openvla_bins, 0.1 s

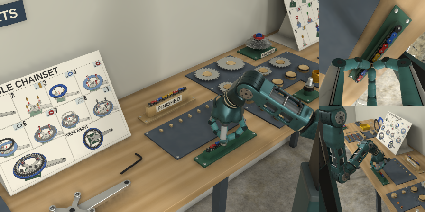R 206 108 1276, 3 83 56, 68 39 -62, 9, tips 0 -13 136, 11 6 135, -11 6 135. Base. Camera 843, -3 -83 -56

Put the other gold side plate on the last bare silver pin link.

128 128 128 128 128 128 15 128 128 128 128 128 128 128 128 128 128 128 128
